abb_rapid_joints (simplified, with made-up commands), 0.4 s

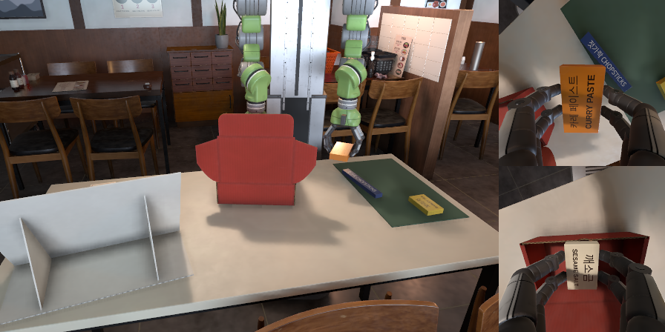R joints -4 -31 62 75 130 134 47, 416 -176 127, 0 0 -100, 5 100 0, 45, tips 19 -30 147, 18 31 147, -18 30 146, -18 -30 147. L joints -13 -33 70 68 131 133 32, 418 117 140, 0 0 -100, 38 92 0, 55, tips 18 35 146, 18 -36 146, -18 -36 146, -18 36 146. Torso joints 818. Base. Camera 1541 -156 622, -90 -3 -44, -4 100 -1
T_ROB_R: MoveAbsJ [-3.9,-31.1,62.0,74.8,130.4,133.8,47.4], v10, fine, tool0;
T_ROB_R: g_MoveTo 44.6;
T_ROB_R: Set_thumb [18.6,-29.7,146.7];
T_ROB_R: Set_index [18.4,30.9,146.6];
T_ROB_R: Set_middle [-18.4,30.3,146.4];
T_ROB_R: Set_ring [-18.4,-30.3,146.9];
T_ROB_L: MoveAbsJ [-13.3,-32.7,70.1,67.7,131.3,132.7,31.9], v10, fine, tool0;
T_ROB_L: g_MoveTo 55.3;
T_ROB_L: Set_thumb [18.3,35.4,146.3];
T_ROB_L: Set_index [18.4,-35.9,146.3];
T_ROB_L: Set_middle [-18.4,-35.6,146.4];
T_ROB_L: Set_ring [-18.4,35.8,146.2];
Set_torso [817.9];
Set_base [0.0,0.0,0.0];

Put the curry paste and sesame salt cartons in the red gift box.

T_ROB_R: MoveAbsJ [-0.3,-23.9,59.6,68.7,131.8,131.7,44.0], v80, fine, tool0;
T_ROB_R: g_MoveTo 29.6;
T_ROB_R: Set_thumb [18.6,-25.1,145.8];
T_ROB_R: Set_index [18.4,25.5,145.6];
T_ROB_R: Set_middle [-18.4,24.6,145.2];
T_ROB_R: Set_ring [-18.4,-24.7,146.0];
T_ROB_L: MoveAbsJ [-20.6,-21.2,61.4,64.0,132.1,131.5,52.3], v150, fine, tool0;
T_ROB_L: g_MoveTo 40.4;
T_ROB_L: Set_thumb [18.3,31.1,145.7];
T_ROB_L: Set_index [18.4,-30.8,145.5];
T_ROB_L: Set_middle [-18.4,-30.5,145.6];
T_ROB_L: Set_ring [-18.4,30.6,145.5];
Set_base [-0.4,0.3,0.0];
